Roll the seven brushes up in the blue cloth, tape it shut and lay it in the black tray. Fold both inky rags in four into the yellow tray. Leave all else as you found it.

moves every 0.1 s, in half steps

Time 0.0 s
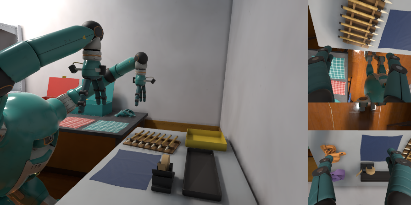C509 R450530417501600500516500599126t500425646i512574647m488574647e405507369 L483544523499600500483500401126t500575645i512426647m488426647e431512571

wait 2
R500502500 L500502500
Re498494496 Le498494502
Re498490496 Le498488504
Re496486494 Le498486504
Re496486494 Le498486504
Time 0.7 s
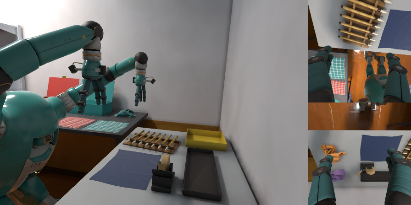C509 R450530417501600500516500599126t500425646i512574647m488574647e404505368 L483544523499600500483500401126t500575645i512426647m488426647e431510571

Re496484492 Le498482506
Re496482492 Le498478506
R500502500e494478490 Le496476506
Re494476490 Le496474506
Re494474492 L502502500e496472506
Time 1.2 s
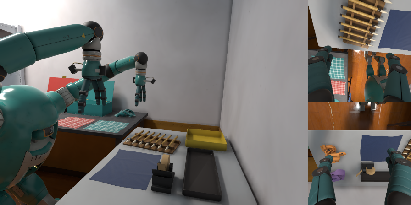C509 R450530417501600500516500599126t500425646i512574647m488574647e403500366 L483544523499600500483500401126t500575645i512426647m488426647e430504573

Re494474492 L502502500e496470506
Re494472492 Le496470506
R500502500e494470492 L500502500e496468504
Re492470494 Le496466502
Re494470494 Le496468502
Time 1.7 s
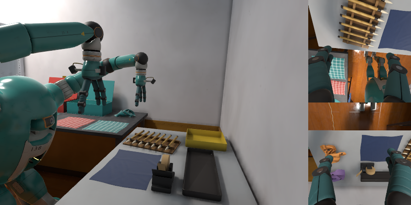C509 R450530417501600500516500599126t500425646i512574647m488574647e401492364 L484544523499600500483500401126t500575645i512426647m488426647e429495574

R500502500e494468496 Le496466500
Re492466496 Le496464498
Re492466498 Le496464498
Re492464500 Le496462496
Re490460502 Le496460492
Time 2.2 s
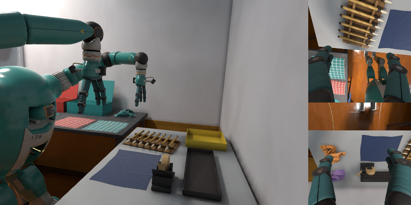C509 R450530417501600500516500599126t500425646i512574647m488574647e399483363 L483544523499600500483500401126t500575645i512426647m488426647e428485574

Re490460504 Le496460490
Re488460506 Le494458488
R500498500e486456510 L500500500e492458484
Re486462510 L500500500e494464486
Re490474510 Le494476486
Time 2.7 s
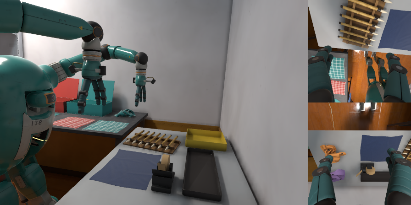C509 R450530417500600500516500599126t500425646i512574647m488574647e395472365 L483544523499600500483500401126t500575645i512426647m488426647e426475570

R500498500e490480508 L500496500e494482490
Re490482508 Le492484490
R498504500 L498506502
R500492500e492488504 L502492500e494490496
hold
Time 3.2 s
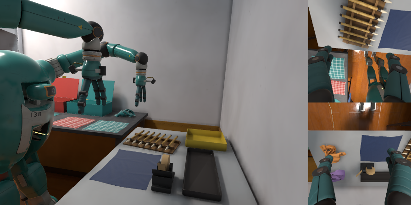C509 R450531417500600500516500599126t500425646i512574647m488574647e394469367 L483545523499600500483500401126t500575645i512426647m488426647e425472568

hold
hold
hold
hold
hold
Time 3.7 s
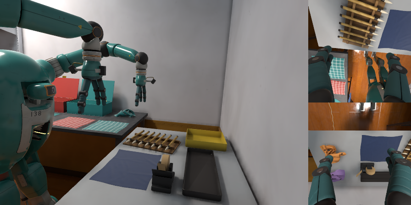C509 R450530417501600500516500599126t500425646i512574647m488574647e393468367 L483544523499600500483500401126t500575645i512426647m488426647e425471568

E500513
hold
hold
hold
hold
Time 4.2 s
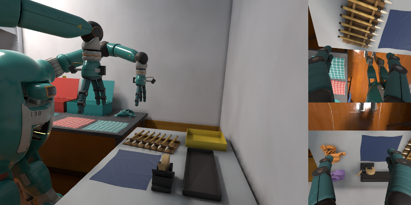C509 R450530417501600500516500599126t500425646i512574647m488574647e393468367 L483544523499600500483500401126t500575645i512426647m488426647e425471568

hold
B503500500
B514500500
L502500500 B530500500
B545500500
B553500500
